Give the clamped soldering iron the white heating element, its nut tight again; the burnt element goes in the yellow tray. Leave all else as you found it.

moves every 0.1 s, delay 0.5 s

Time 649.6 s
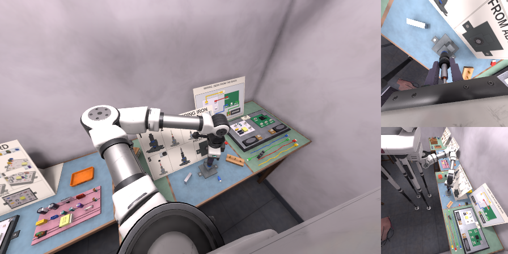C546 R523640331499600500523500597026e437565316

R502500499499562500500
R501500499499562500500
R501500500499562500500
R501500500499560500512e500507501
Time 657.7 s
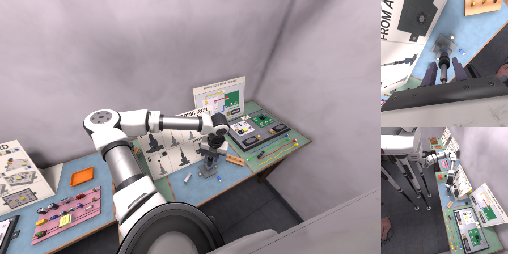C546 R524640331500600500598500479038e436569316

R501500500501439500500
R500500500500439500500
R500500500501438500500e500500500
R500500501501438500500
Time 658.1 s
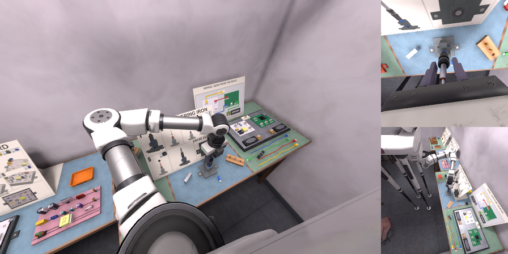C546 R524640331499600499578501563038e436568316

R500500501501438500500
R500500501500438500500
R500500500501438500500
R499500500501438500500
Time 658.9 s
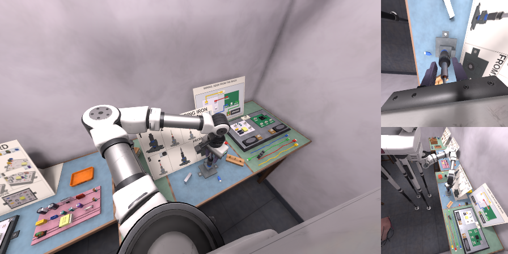C546 R524640331500600499424500565038e437565316

R500500500500438500500
R500500500501440500500
R500500500501450500500
R500500500500464500462
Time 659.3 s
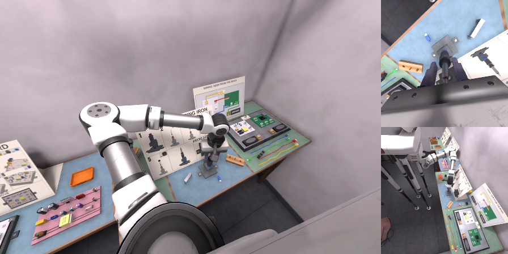C546 R524640331500600500401499483038e437562316

R500500500500480500500
hold
R500500500500499500500
hold
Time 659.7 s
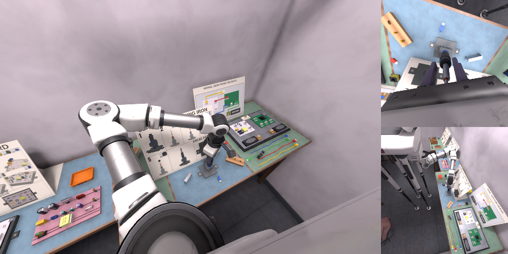C546 R524640331500600500448500415038e437561316

hold
hold
hold
R501500502500506500500
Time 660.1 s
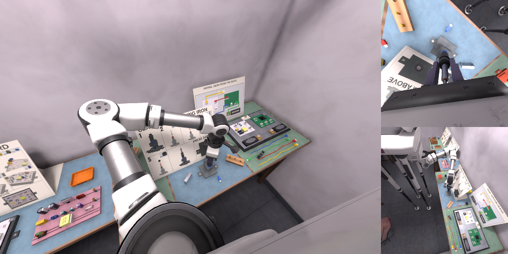C546 R524640331499600499471499404026e438560316

R501500502500516500500
R501500502500534499500
R501500502500551499500
R501500502500561500500
R501500502500563500500
R501500502499563500500e498510501
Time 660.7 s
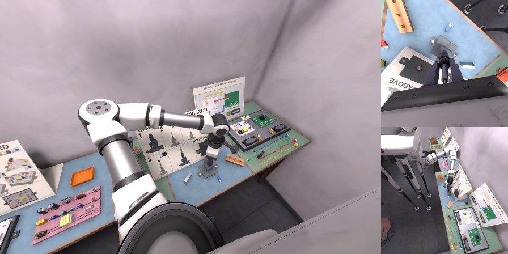C546 R524640331499600499466499406026e438560316

R502500502499563500500
R502500502500563500500
R502500502500563499500
R502500502500563499500
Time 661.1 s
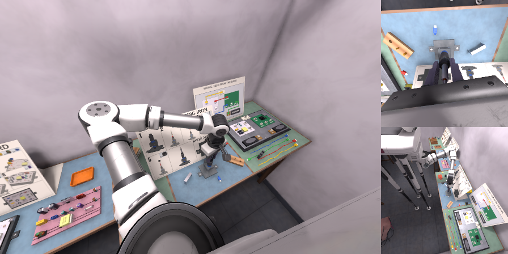C546 R524641331500600500413500451026e437561316

R503500502500563499500
R503500502499563499500
R503500502499563499500
R503500501499564499500
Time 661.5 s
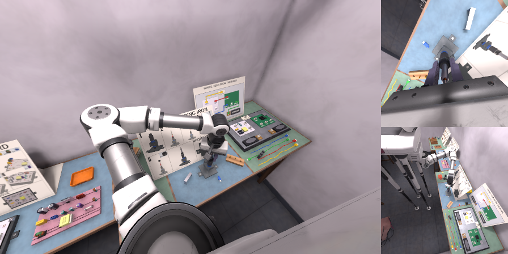C546 R524640331499600499406500535026e437564316

R503500501499564499500
R503500501499563499500
R503500500498563499500
R503500500498563499500e500509501
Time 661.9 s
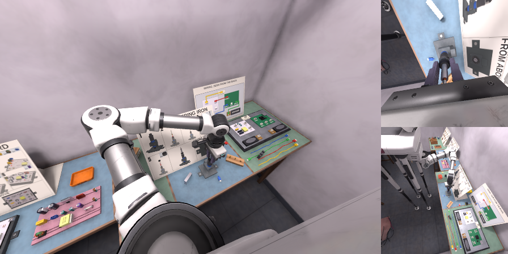C546 R523640331499600500478500597026e437565316

R502500500498563499500
R502500500499563500500
R502500500499563500500
R502500500499564500500
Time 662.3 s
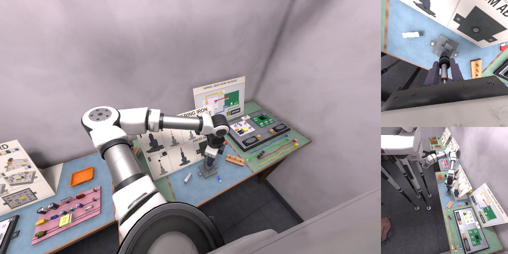C546 R523640331499600500561500579026e436566316

R502500500499564500500
R501500500499563500500
R501500500499561500512
R501500500499551500500
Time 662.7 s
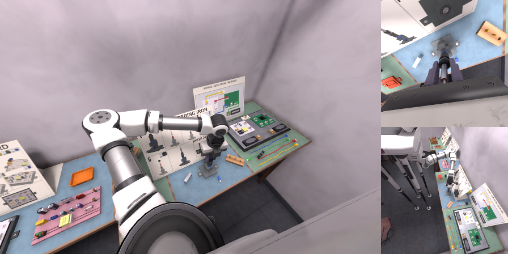C546 R524641331500600500600500504026e436569316

R501500500500536500500
R501500500500514500500
R500500500500494500500
R500500500500470500500e499503500
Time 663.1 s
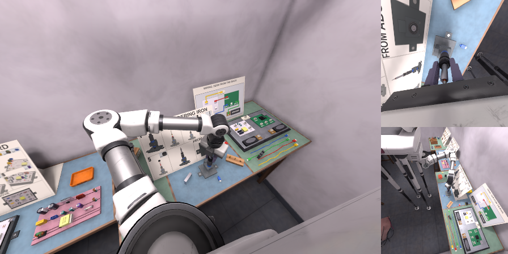C546 R524641331500600500574500433026e436569316

R500500500500452500500
R500500500500443500500
R500500500501442500500
R500500500501442500500
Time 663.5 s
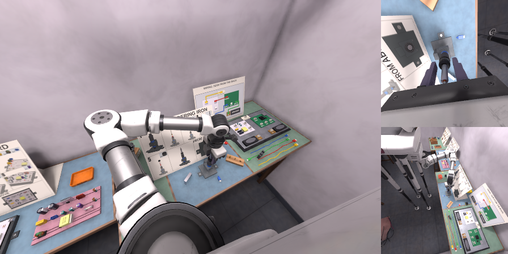C546 R524641331499600500542500409038e436569316

R500500500501442500500
R500500500500442500500
R501500500500442500500
R501500500501441500500e499500500
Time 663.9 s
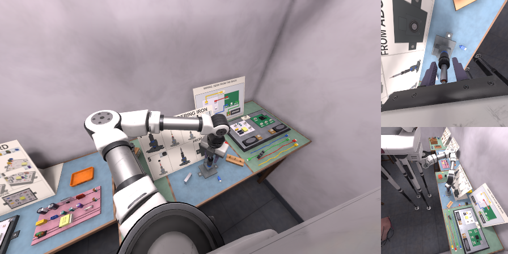C546 R524641331500600499589500455038e436570316

R500500500501441500500
R500500500501442500500
R500500500501442500500
R500500500500442500500
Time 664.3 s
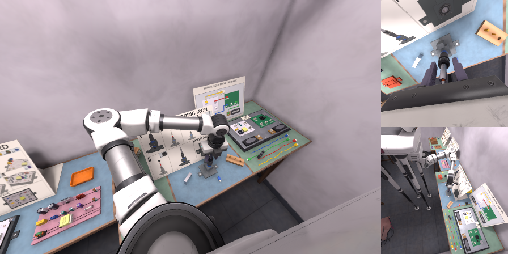C546 R524641331500600499594501535038e436568316

R500500500500442500500
R500500501501442500500
R500500500501442500500e498499499
R500500500501441500500
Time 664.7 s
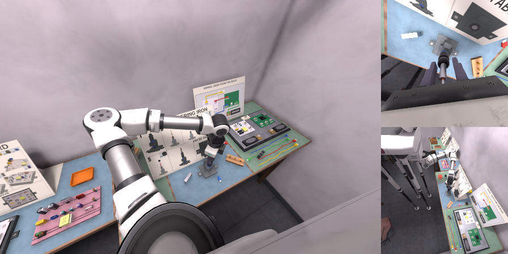C546 R524640331499600500537500593038e436567316

R500500500501441500500
R500500500501442500500
R500500500500442500500
R499500501500442500500
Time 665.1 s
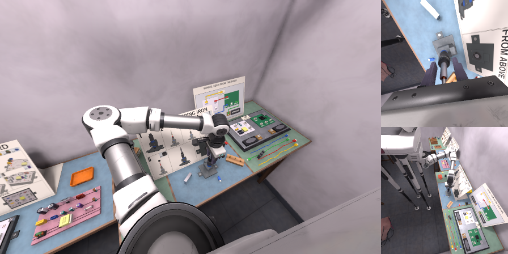C546 R524640331500600500448500585038e437565316

R499500501501442500500
R500500500501442500500e498498499
R500500499501443500500
R500500500500453500500
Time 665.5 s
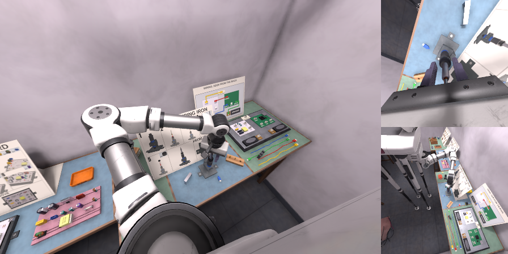C546 R524640331500600500404500529038e437564316

R500500500500466500462
R500500500500481500500
hold
hold
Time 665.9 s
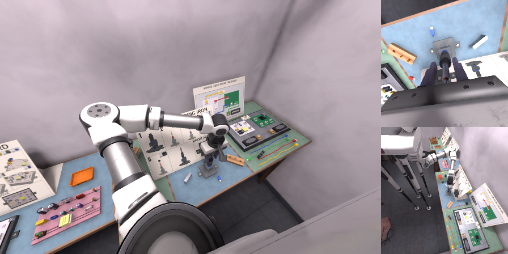C546 R524641331500600500414500449038e437563316

hold
hold
hold
hold
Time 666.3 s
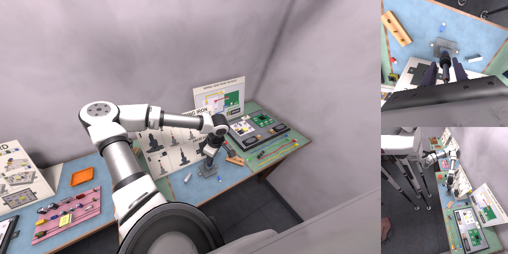C546 R524641331500600499442499418031e437562316

R501500502500506500500
R501500502500515500500
R501500502500534500500
R501500502500551500500
R501500502500561500500
R502500502499563500500
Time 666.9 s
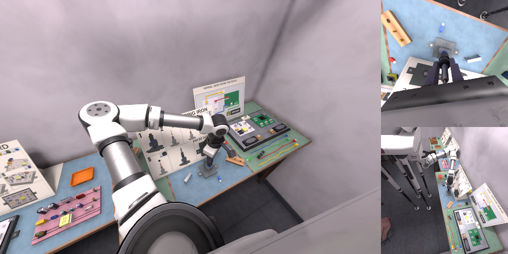C546 R524641331500600499442499419026e437562316

R502500502499564500500
R502500502499564500500e500508502
R502500502500564499500
R502500502500563499500
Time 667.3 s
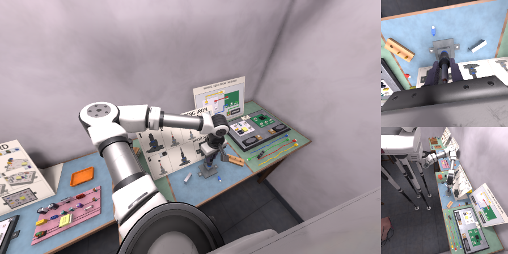C546 R524641331500600500409499459026e437562316

R503500502500563499500
R503500502499563499500
R503500501499563499500
R503500501499559499500
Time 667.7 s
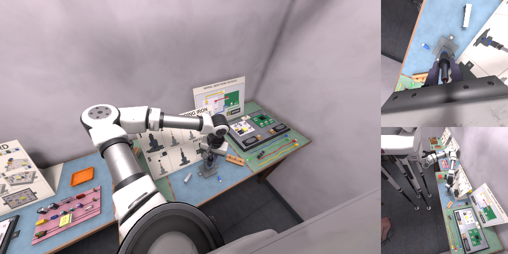C546 R524641331499600499411500545026e437564316

R503500501499548499500
R503500501499536499500
R502500501499530499500
R502499501500528498500
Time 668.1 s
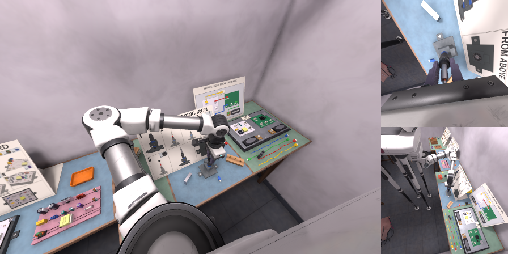C546 R524641331499600499478500597026e437566316

R502499501500528499500
R502499501500528499500e499506500
R502499501500528499500
R502499501499528499500
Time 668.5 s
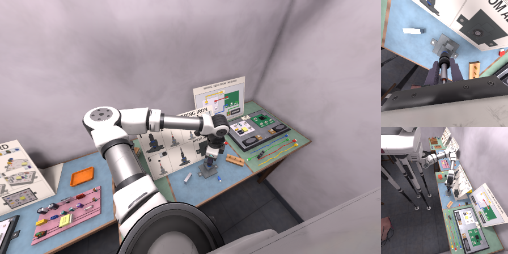C546 R524641331499600500538501592026e437566317

R502499501499528500500
R502499501500528500500
R502499501500528500500
R502499501500528500500
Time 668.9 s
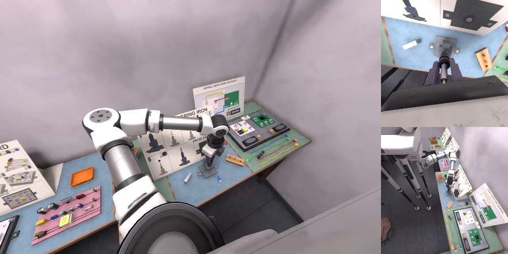C546 R524641331499600500570501571026e436568316

R501499501500528500500
R501499501500528500500
R501499501500528500500
R501499501500528499500
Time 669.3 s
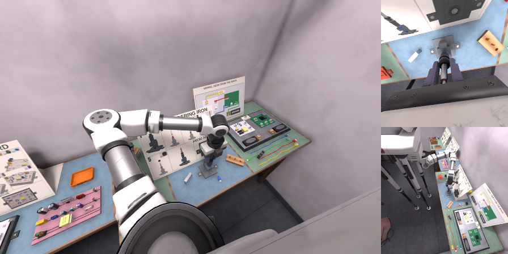C546 R524641331500600500592501540026e436569316

R500500500500495500500
hold
hold
hold
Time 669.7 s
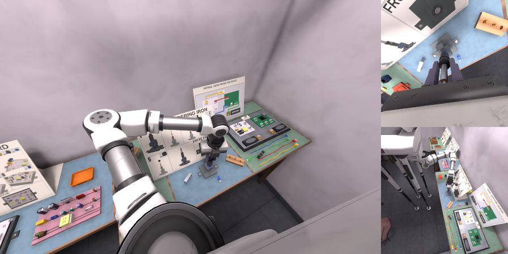C546 R523641331499600500600501503026e436569316

hold
R500500499500499500520
R500499499
R500495499
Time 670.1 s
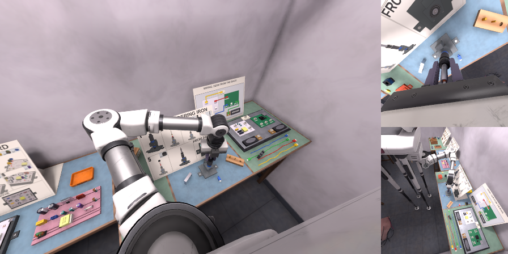C546 R523641331500600500600500502026e436568316

R500489499
R500478500
R500470500
R500460500
R500454499
R500456499
R500463500
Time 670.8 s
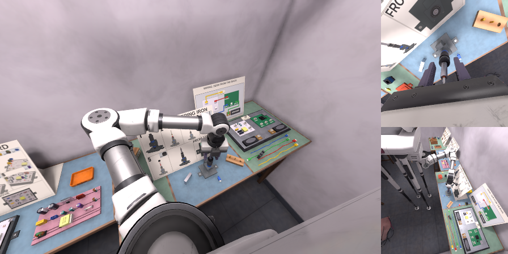C546 R524638331500600500600500503046e436567316

R501475500
R500485500
R500493500
R500497500500500499500
